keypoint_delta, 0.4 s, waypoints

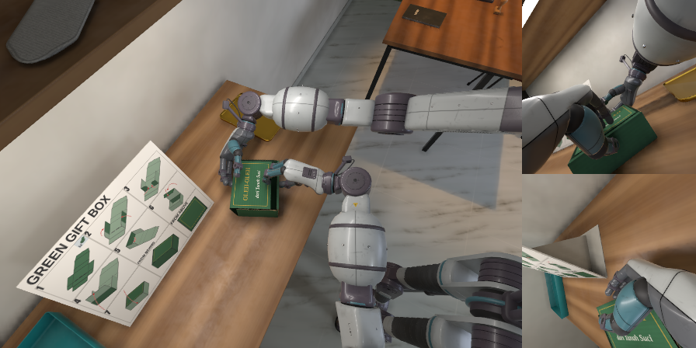R -119 746 419, 8 1 -100, -57 82 -4, 42, tips 22 28 153, 30 88 154, 6 91 155. L 24 757 409, -59 80 15, 77 60 -19, 32, tips 22 -30 154, 30 -82 154, 5 -82 154. Base. Camera 830, -3 87 50, 100 3 0

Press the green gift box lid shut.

R508502502491512499510487500t500500500i500500500m498486496 L491504499484489501509507496t498487497m500500501 B500500500
